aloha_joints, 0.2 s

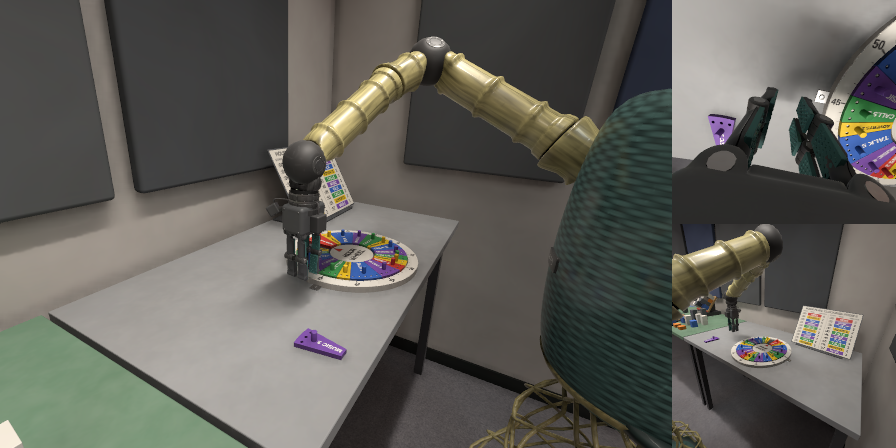R joints 121 16 54 106 -64 -59 83, 669 60 79, -1 0 -100, -18 -98 0, 28. Torso joints 560. Camera 353 644 417, 36 -87 -33, -92 -40 5
[2.117, 0.274, 0.944, 1.846, -1.113, -1.038, 1.453, 0.25, 0.560]

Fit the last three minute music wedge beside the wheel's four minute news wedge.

[2.111, 0.191, 0.980, 1.850, -1.112, -1.016, 1.501, 0.25, 0.561]
